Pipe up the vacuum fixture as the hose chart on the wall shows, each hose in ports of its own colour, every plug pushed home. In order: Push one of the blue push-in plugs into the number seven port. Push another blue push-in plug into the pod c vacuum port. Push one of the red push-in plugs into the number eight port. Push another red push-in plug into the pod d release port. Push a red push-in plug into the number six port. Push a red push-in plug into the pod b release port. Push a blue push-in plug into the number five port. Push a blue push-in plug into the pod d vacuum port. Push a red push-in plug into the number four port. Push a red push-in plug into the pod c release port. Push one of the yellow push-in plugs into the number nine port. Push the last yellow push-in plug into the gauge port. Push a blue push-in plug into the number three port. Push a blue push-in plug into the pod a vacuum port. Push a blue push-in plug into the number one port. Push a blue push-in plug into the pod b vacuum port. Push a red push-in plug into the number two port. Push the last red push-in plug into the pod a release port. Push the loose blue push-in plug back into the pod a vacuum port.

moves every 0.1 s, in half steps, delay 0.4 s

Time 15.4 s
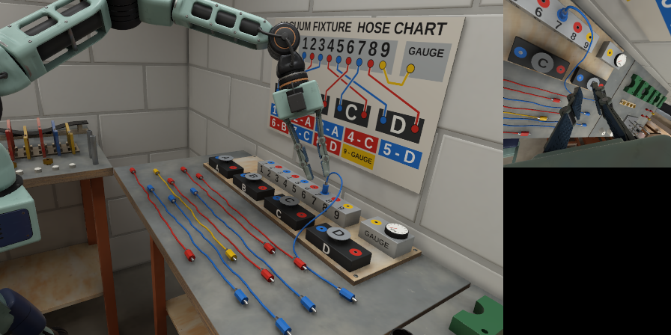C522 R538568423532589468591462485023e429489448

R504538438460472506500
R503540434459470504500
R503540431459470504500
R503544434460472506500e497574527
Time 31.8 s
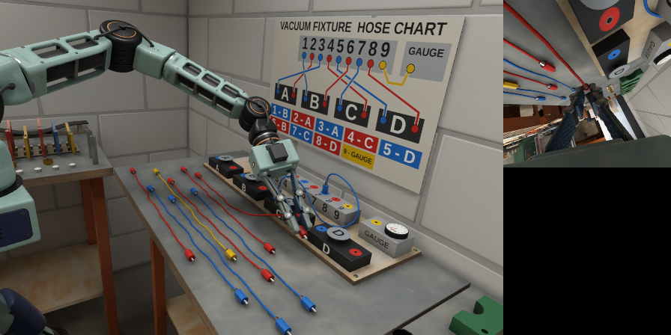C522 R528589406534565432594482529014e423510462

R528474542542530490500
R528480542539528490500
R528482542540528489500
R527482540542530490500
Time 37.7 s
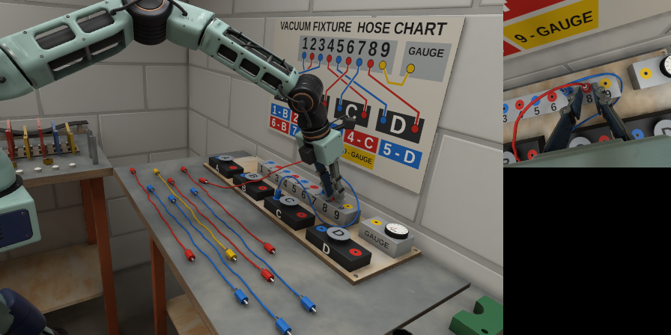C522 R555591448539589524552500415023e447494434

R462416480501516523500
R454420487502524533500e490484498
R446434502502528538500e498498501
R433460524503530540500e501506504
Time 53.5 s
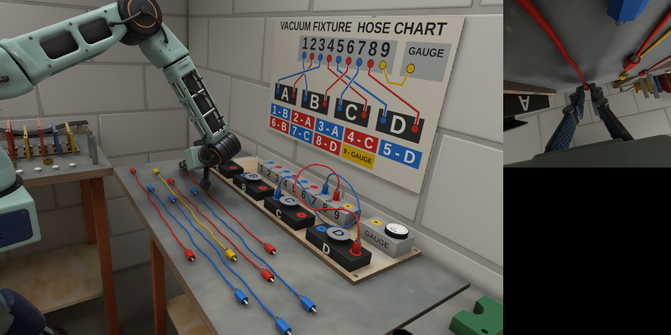C522 R452602510453548574416501446014e437497447

R582470466493474464500
R585474466491472463500
R586472465490472461500
R586472465491472460500
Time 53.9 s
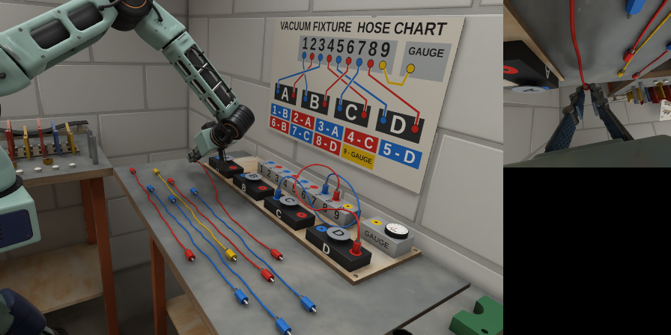C522 R462592505453560565426513435014e433489445

R588472464491472460500
R588474464491472460500e506502498
R585476463491472460500e504504502
R582476463491472460500
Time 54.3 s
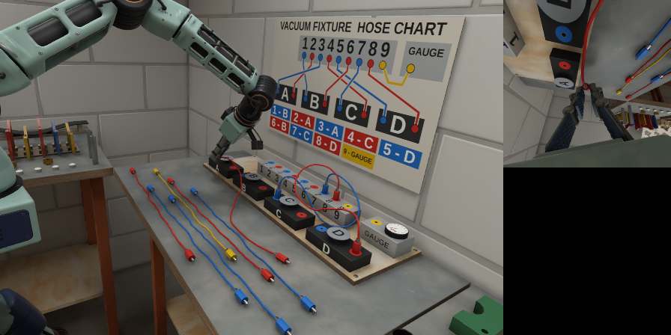C522 R480585497460576551447526419014e434488444

R580476465491474463500
R582476463491474463500
R581478462490472461500
R579478463491472460500
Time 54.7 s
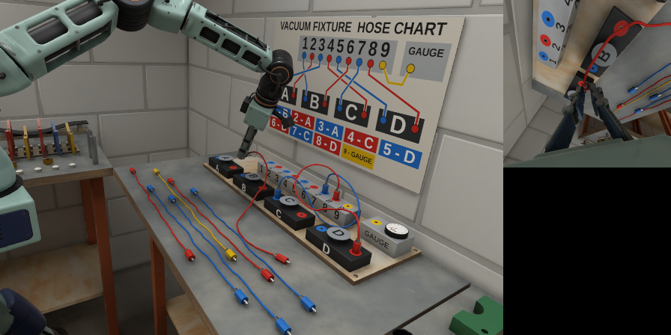C522 R500580489476589538475532409014e436489443

R578478464491472460500e494492500
R581480459491472460500e496492498
R579484460491472460500e496490495
R574494460490472458500
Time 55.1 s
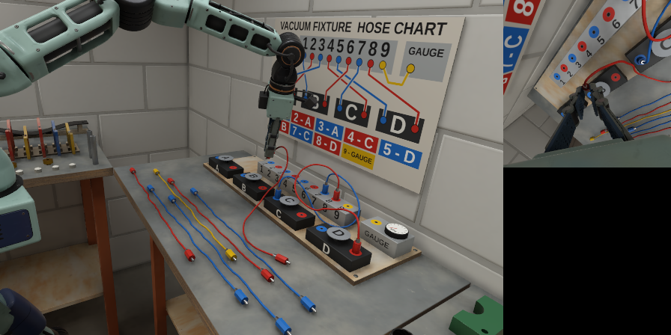C522 R518574480495596529505529404014e437488441

R565508465490472458500
R546530476493476464500
R528548484495482473500
R513554491497488481500
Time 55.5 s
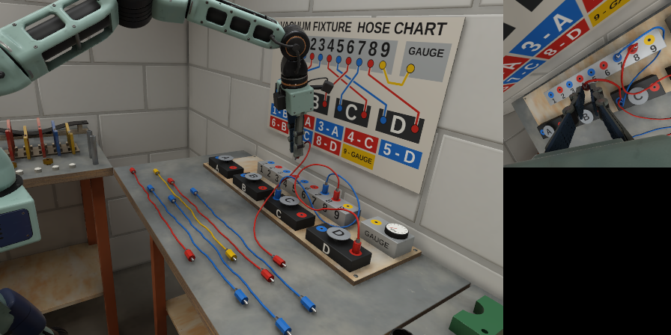C522 R535571471519595524533517407014e437487440

R505550496496494490500
R500534500499498496500
R498520501
R499508498
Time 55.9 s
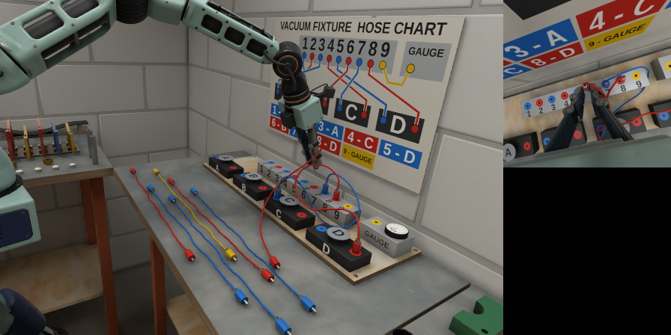C522 R544578466537590524551502414014e437485439

hold
hold
hold
R500512500
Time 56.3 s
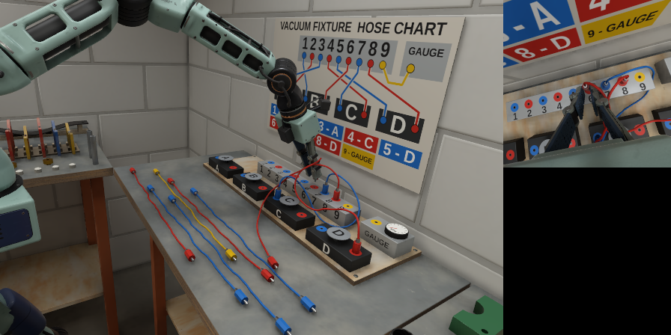C522 R544585466539589524553500415014e437486439

R499522498
R499524498
R498518501e502512506
R497520503500500503500
R495528504498500504500
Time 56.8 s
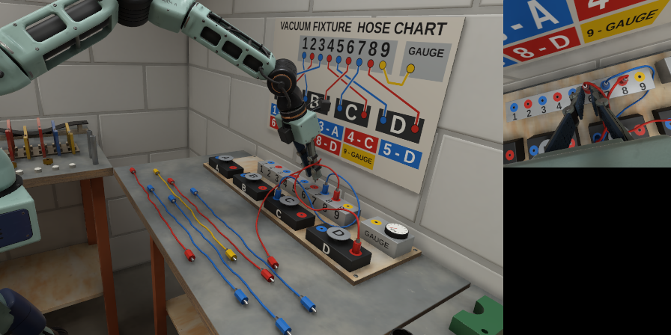C522 R544585466539589524552500415014e438487439

R494534505498498504500
R494538505
R494534505498498507500
R494528505
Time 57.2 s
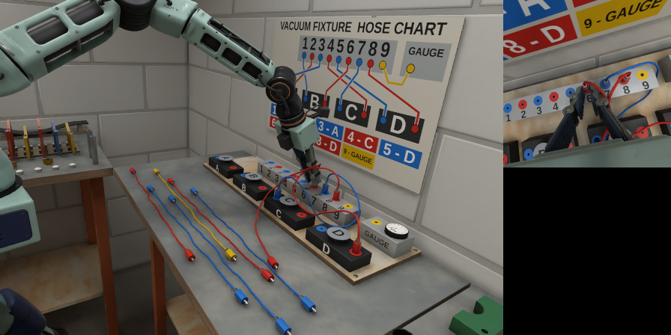C522 R544589466540589524552500415014e439489440

R495518504500500506500
R497508503500500503500
R498500501
R500496500500500500500
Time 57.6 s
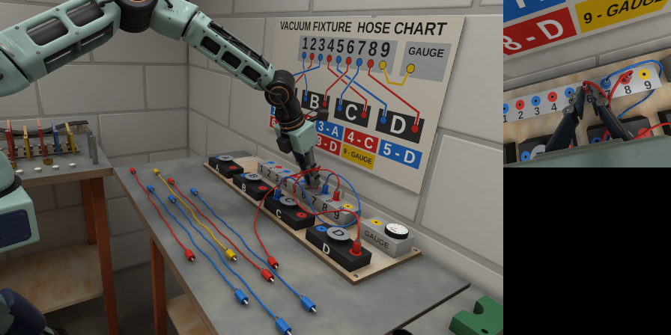C522 R544591466540588524553500415014e439490440

hold
hold
R500496500500500500510
R500496500500500500509
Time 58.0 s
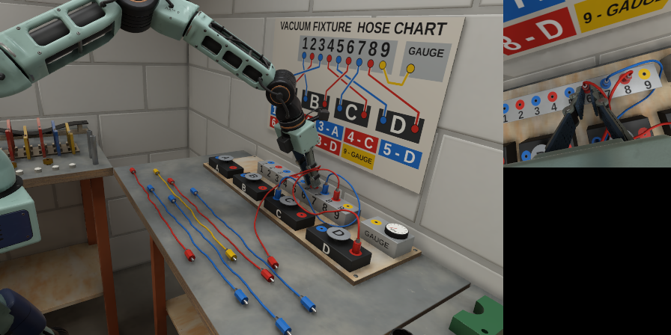C522 R544591466539589524552500415014e439489440

hold
hold
R499500498
R495488497
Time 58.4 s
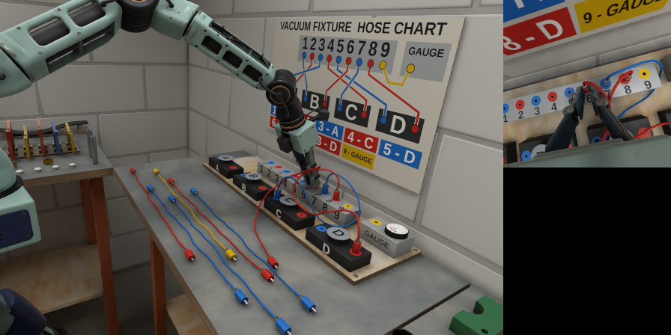C522 R544590466539589524552500415016e439489440

R489476496
R479462497
R470450499
R461442504
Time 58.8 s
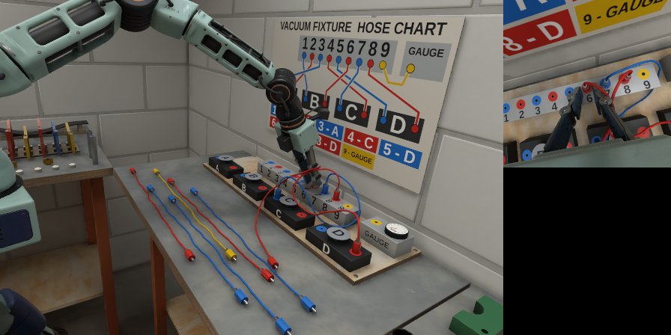C522 R544590466539589524552500415023e439489440

R456436507e447456503
R453428501
R456422496
R465434490
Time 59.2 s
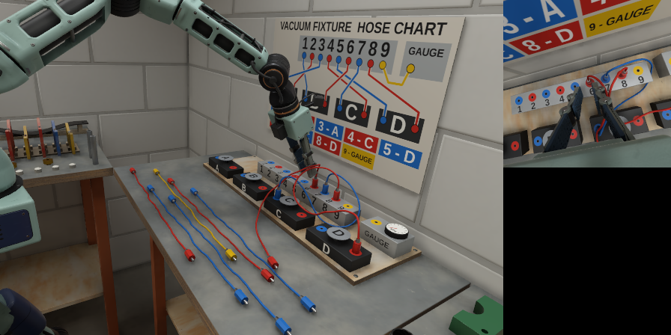C522 R539581465540589524552500415023e434482439

R475452493
R489476496
R497494500
hold
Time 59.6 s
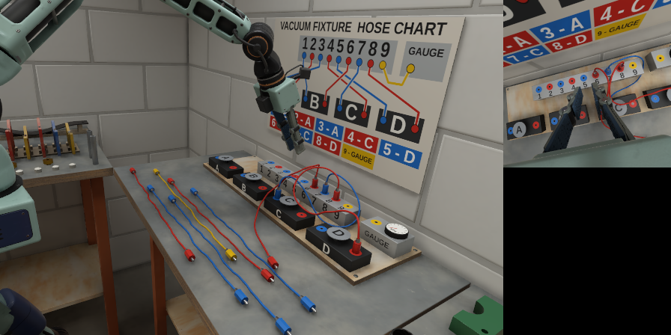C522 R529564465540588524552500415023e422471437

R500500500
R500500497
R499502493496496501500
R497504484488492505500
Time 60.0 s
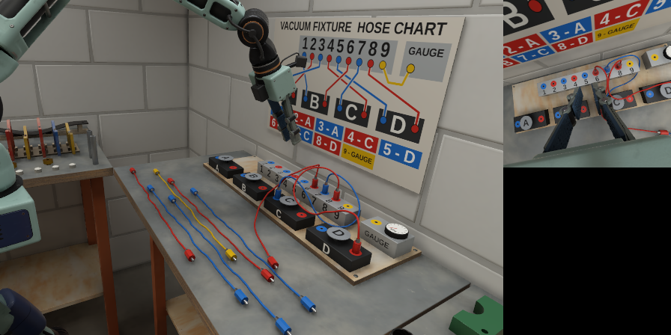C522 R527560464539589524552500415023e418467435

R494508468477486507500
R492512457469478511500
R489516448464474513500
R490518443458472513500e514530525
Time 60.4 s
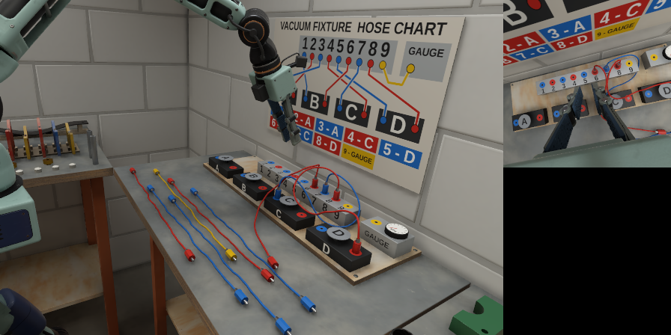C522 R526560463538590523554498416023e418467435

R487520442456472514500e512534529
R486520444456472514500
R488522444458472513500
R487524448459472514500
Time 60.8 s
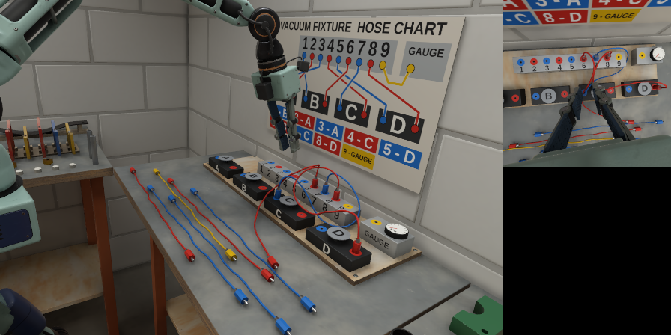C522 R525563453528596505568484429023e421471438

R487530448459472514500
R488534450458472513500
R488534450458472513500
R487536448458472513500
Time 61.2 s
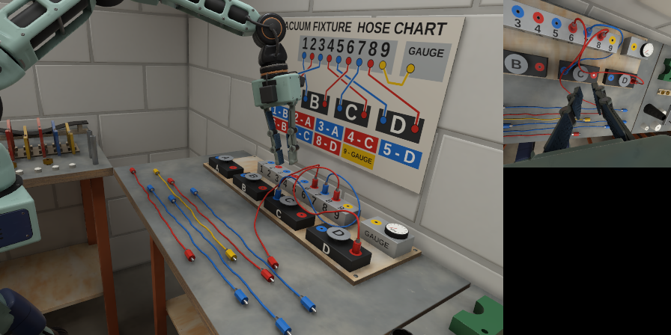C522 R522567441520596480584473452023e423477443

R487536448458472513500e489550539
R484538448458472513500
R485540449456472514500
R484542445456470514500
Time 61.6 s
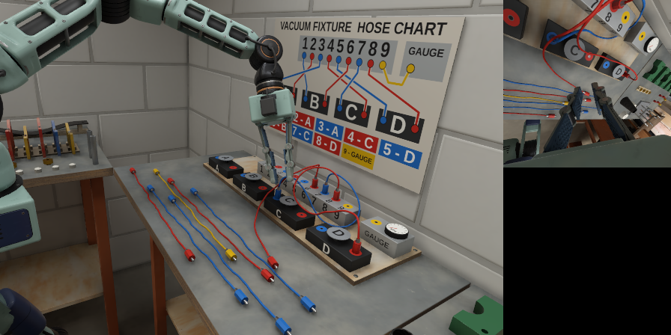C522 R519574429517587454594472481023e424485449

R484546448456470514500
R484546451458472513500
R486546454464476510500
R489540460473480508500
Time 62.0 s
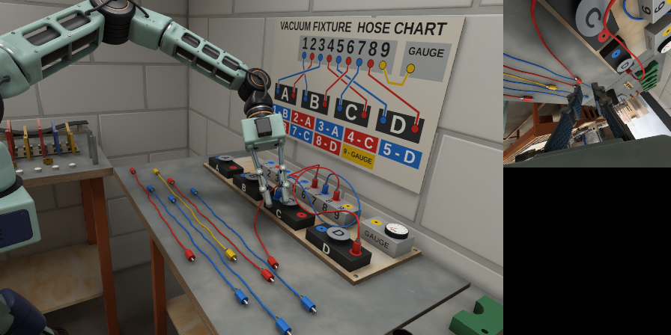C522 R516583417521571433598481511023e421496457

R489530469481488506500
R494520481490494504500
R498510491
hold
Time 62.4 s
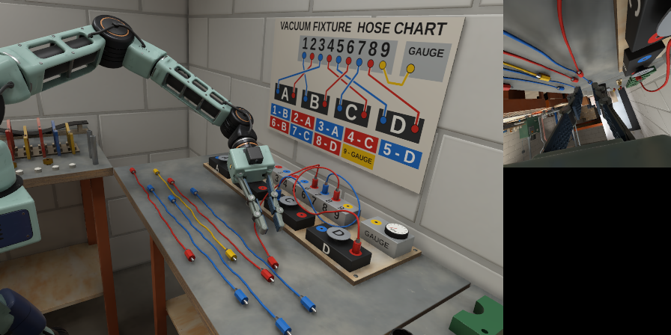C522 R513593407530551420594496533023e417510465

hold
R500500500500500500500
hold
R502506496
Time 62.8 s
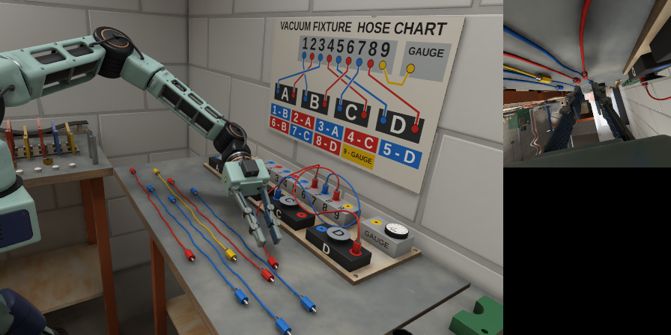C522 R511596403533547418593501538023e415516467

R505514490500502500500
R508524485500504500500e514524498
R510528484500504500500
R508524488
R505520493502502499500
R502514496
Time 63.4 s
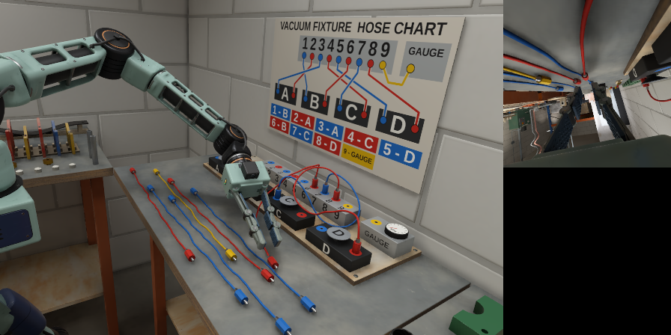C522 R512598402533546418593501537023e416517467

R500508497500500500500
R500504500
R500502500
R500502500500500500477
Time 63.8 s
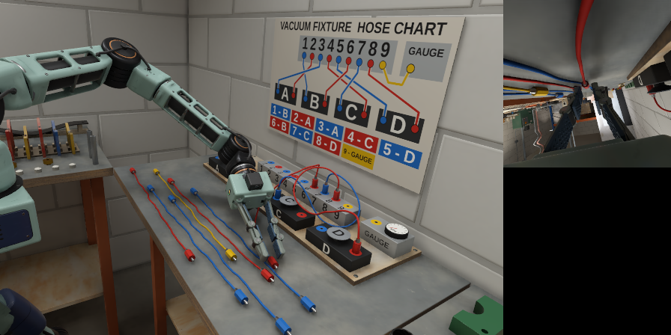C522 R514603399531546417594500535023e419522466

hold
hold
hold
hold
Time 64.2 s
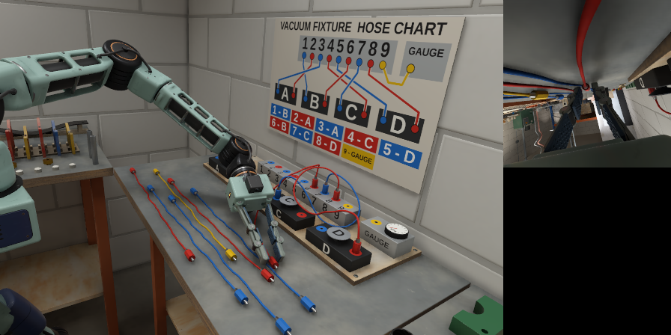C522 R514604399531546417594500535023e420523466

hold
R500492503502500499500
R499480508504502499500
R498462513510506496500
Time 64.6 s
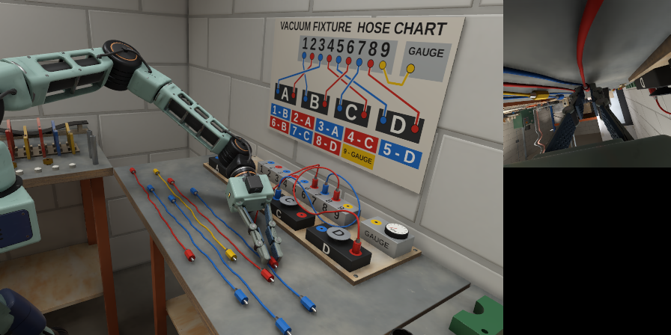C522 R513604399530546417594501535014e420523466

R497448518516512494500
R498436528525518492500
R500428537533522490500
R500424543539526487500e504408465
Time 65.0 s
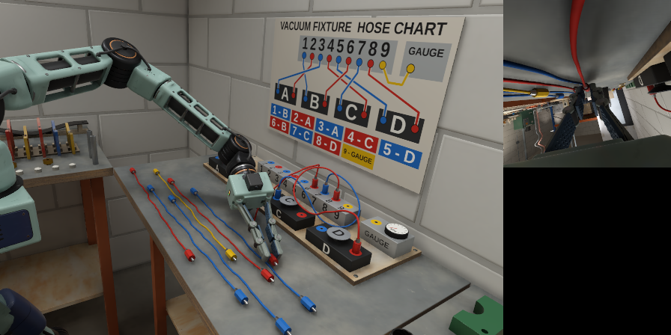C522 R513602400531547417594499534014e419521466

R501426544539528487500e503420463
R502434548539528487500
R502444551541528486500
R499458557541528486500
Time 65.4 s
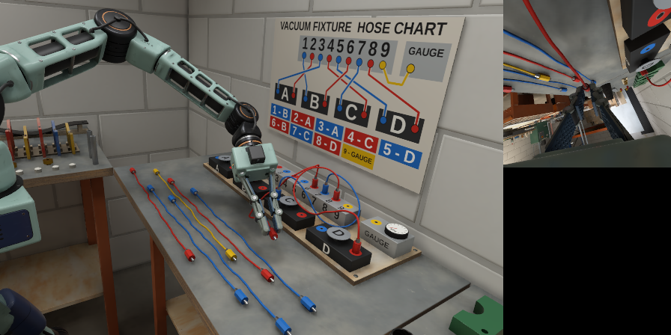C522 R513589406524560424597488521014e419504461

R498470562540526489500
R498486565539526487500
R498492568539526487500
R495494571539526487500e487472482
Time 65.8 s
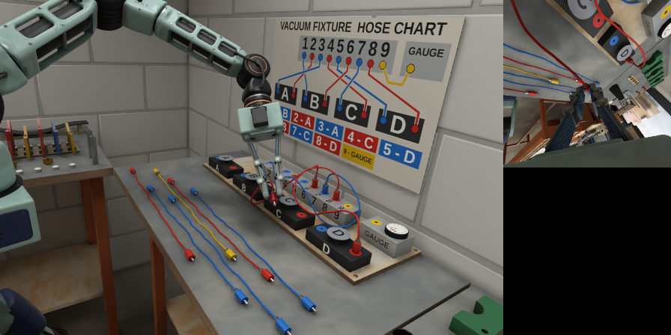C522 R513575417518579441597475495014e419487453

R495494571541526486500e483472483
R495496568541526486500e480470483
R493498565541526486500
R493504565541526486500
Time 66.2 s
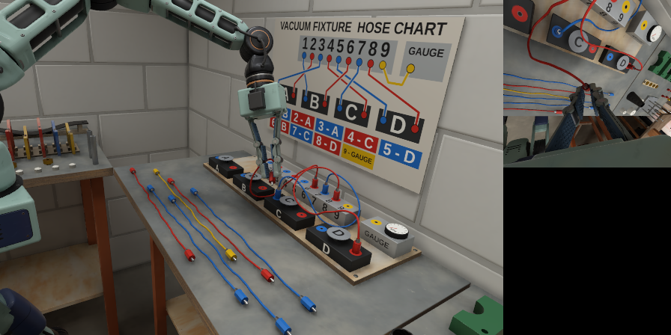C522 R513570431516592463590471468014e418479447

R491514563541526486500
R493530559540526489500
R492540555539526487500
R492546549536524487500
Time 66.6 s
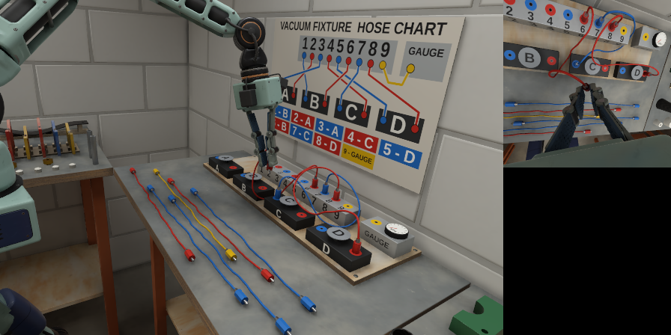C522 R511569446522597489578476442014e414472444

R491550542531520489500
R495546528520512493500e519500489
R497540515510506496500
R498528507504502499500
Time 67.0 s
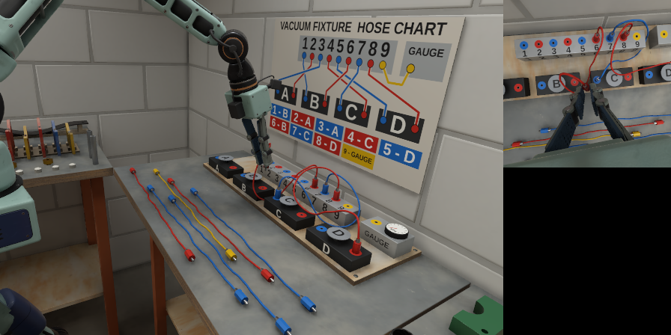C522 R510575460532594512562489422014e411467440

R500518503
hold
hold
hold
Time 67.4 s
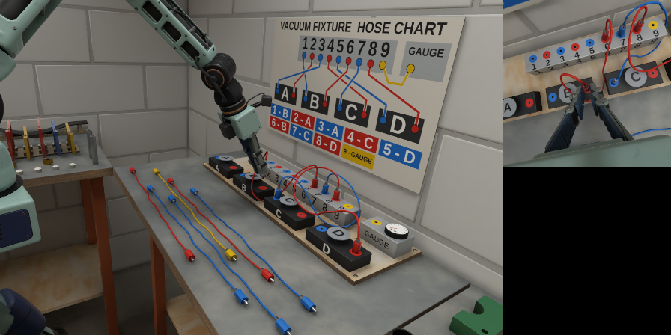C522 R509585466539589523553499415014e414467437

R500506503505500493500
R500510503511500485500e534478447
R499512493509500486500e538478440
R498510491e523492469
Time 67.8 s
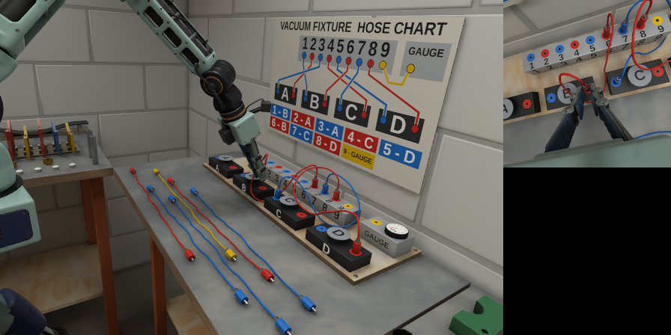C522 R509588467539589524552500415014e416468437

R499512498500500500500
R498516501
R500516500
R496514498
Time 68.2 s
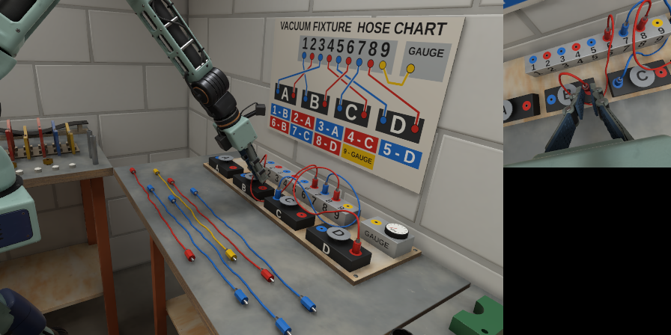C522 R508589467546584528552500415014e421464429

R493518498498498501500
R492524499498498504500
R493528501
R494530502497500505500
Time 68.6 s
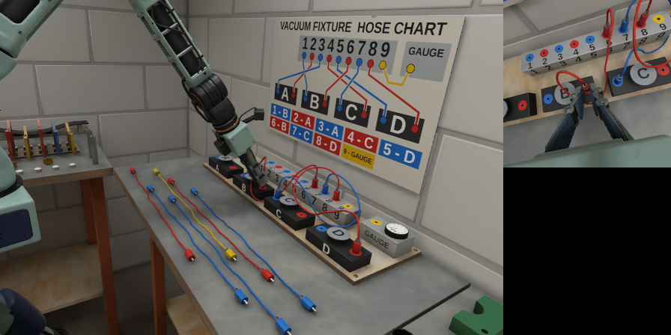C522 R508592467546584529552500415014e423466430

R495528504
R495524504
R497524505
R500524506
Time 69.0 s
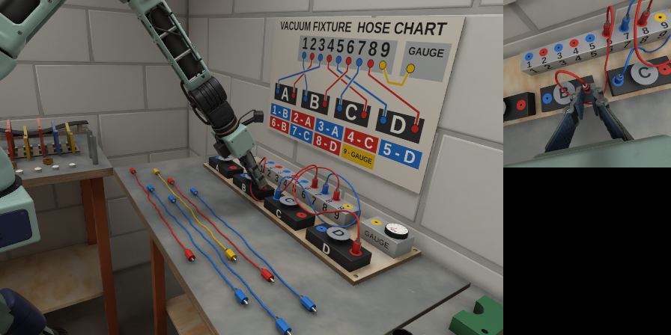C522 R508593466547584529553500415014e422467432

R501524507
R502524509
hold
R497524505
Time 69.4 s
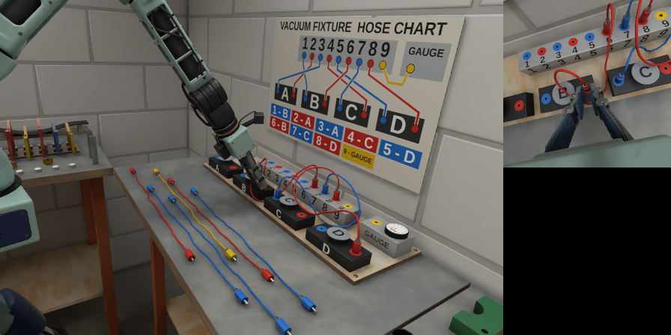C522 R508594467547584528552500415014e423467432

R495522504
R497510503500498503500
R496502501
R497496500500500500500
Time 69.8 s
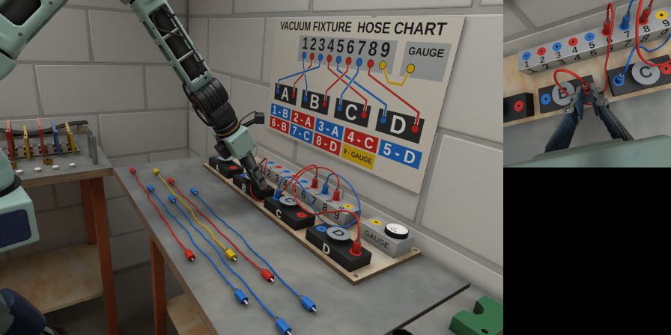C522 R508594467546584528552500415014e424468431

R497492500
hold
hold
R499498498500500500500
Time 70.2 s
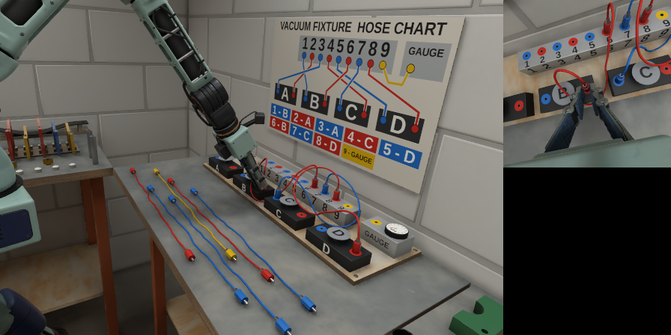C522 R508594467546584528552500415014e423467431

hold
hold
hold
R500500500
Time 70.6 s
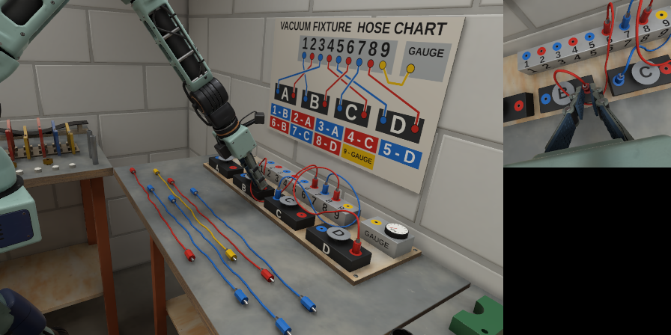C522 R508594467546584528552500415014e423467431

hold
hold
hold
hold
R500500500500500500510
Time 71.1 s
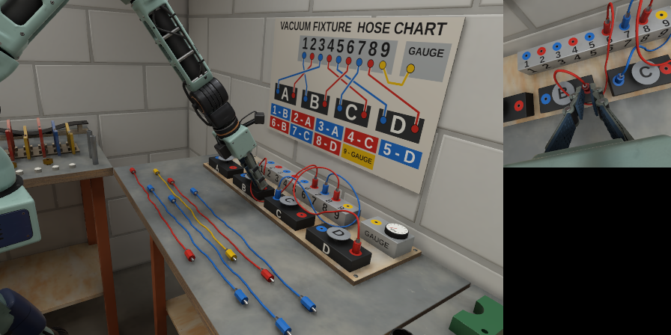C522 R508594467546584528552500415014e423467431

R500500500500500500509
hold
hold
R497496500
R495486497
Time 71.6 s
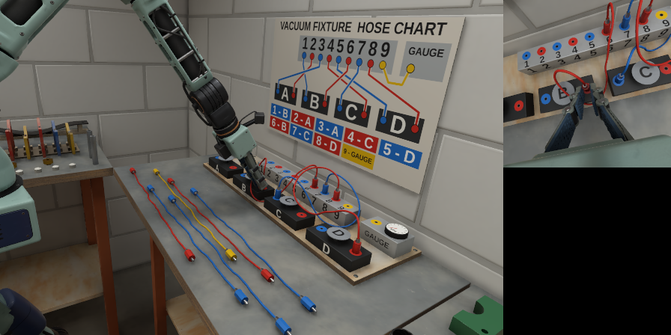C522 R508594467546584528552500415018e423467431

R489476494501500502500
R482464489503502503500
R478456487504506507500
R477454486504510517500
